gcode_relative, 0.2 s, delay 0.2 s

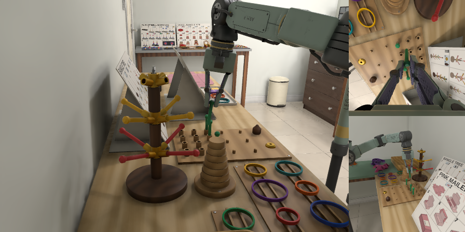R 533 -348 161, 7 -11 -99, 68 -73 13, 14. Base. Camera 1105 224 399, -57 -75 -34, -80 60 0

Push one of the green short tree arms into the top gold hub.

G91 G1 X13.6 Y3.5 Z19.1 A2.1 B-7.9 C0.7 S0.0
